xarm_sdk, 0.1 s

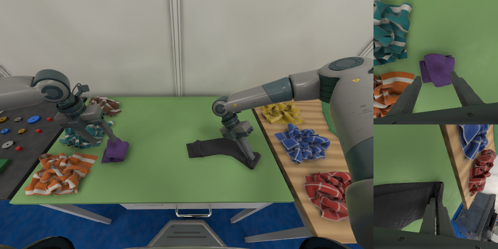R 435 -278 825, -51 -52 -68, -48 -49 73, 4. L 464 342 905, 2 -8 -100, 14 -99 8, 70. Base. Head 0 48. Camera 134 1 1372, 67 0 -75, 0 -100 0
right.set_servo_cartesian([434.6, -278.3, 825.3, 133.0, -0.1, -44.4])
right.set_gripper_position(25)
left.set_servo_cartesian([463.6, 342.3, 905.3, 175.3, -0.2, 8.4])
left.set_gripper_position(464)
base.move(0.0, 0.0, 0.0)
head.move(0.1, 48.0)

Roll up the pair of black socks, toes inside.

right.set_servo_cartesian([433.7, -279.4, 826.1, 133.0, -0.2, -44.4])
right.set_gripper_position(17)
left.set_servo_cartesian([463.7, 342.2, 905.4, 175.4, -0.2, 8.4])
